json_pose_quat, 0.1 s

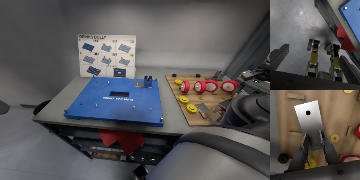R 74 -641 934, 0 0 -100, 97 -23 0, 36. L 359 179 1108, 0 0 -100, 0 -100 0, 110. Base. Head -34 42. Camera 109 -47 1258, 62 -42 -67, -56 -83 0
{"right": {"position": [0.074, -0.641, 0.934], "rotation": [0.001, 0.783, 0.622, -0.001], "gripper": 0.036}, "left": {"position": [0.359, 0.179, 1.108], "rotation": [0.000, -1.000, 0.000, 0.000], "gripper": 0.110}, "base": [0.000, 0.000, 0.000], "head": [-0.593, 0.731]}

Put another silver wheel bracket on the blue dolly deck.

{"right": {"position": [0.089, -0.615, 0.974], "rotation": [0.001, 0.799, 0.601, 0.000], "gripper": 0.000}}
